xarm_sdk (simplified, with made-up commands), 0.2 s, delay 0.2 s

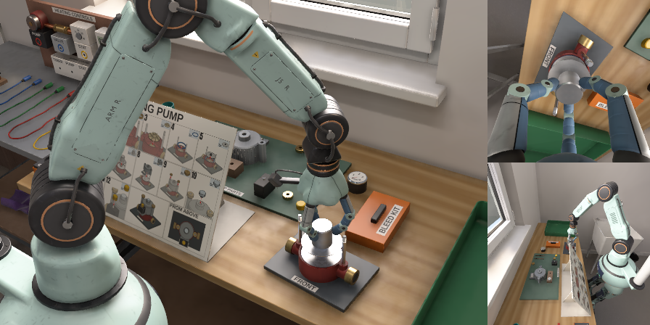R 325 -287 125, 0 0 -100, 100 -9 0, 37, tips 0 -26 146, 23 13 146, -23 13 146. Base. Camera -443 -704 936, 63 50 -59, 57 -82 -7
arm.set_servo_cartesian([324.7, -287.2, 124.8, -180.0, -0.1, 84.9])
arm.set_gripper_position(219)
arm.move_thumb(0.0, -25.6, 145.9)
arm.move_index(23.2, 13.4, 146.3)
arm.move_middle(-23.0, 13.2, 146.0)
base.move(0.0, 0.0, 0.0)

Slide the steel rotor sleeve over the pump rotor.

arm.set_servo_cartesian([325.2, -286.5, 98.1, -180.1, -0.1, 84.9])
arm.set_gripper_position(130)
arm.move_thumb(0.0, -10.5, 139.7)
arm.move_index(2.4, 0.6, 135.6)
arm.move_middle(-3.3, 2.3, 136.2)
base.move(0.1, 0.0, 0.0)
